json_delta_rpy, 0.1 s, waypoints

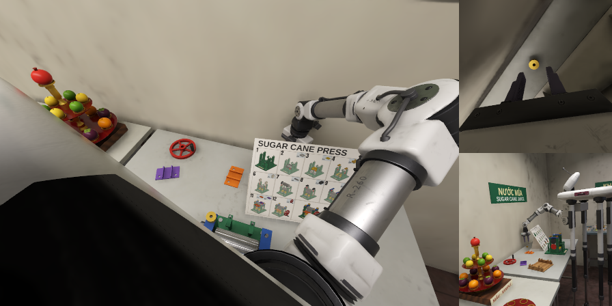R 800 110 87, -1 -1 -100, -34 -94 1, 43. Base. Head 34 49. Camera 235 44 666, 54 37 -75, 57 -82 0

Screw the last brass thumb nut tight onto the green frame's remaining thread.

{"arm": {"position": {"x": -0.6, "y": 0.9, "z": -3.5}}, "base": {"forward": 0.6, "left": -0.2, "turn_left": 0.0}, "head": {"pan": -0.2, "tilt": 0.0}}
